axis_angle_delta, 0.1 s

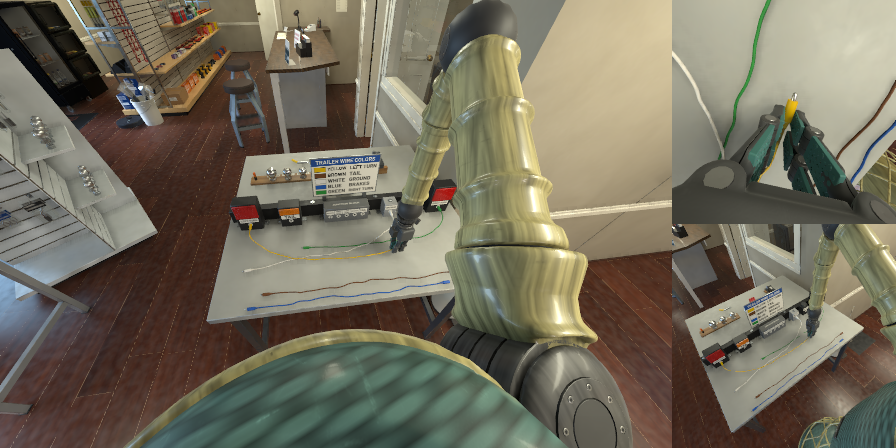R 544 -523 53, 1 0 -100, -98 19 -1, 11. Base. Camera 122 -35 842, 61 -29 -74, -43 -90 0

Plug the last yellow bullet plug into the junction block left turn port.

position: 1.7 1.4 2.3; rotation: -0.03 0.01 1.00 12.2; gripper: 0.0
base: 0.0 0.0 0.0
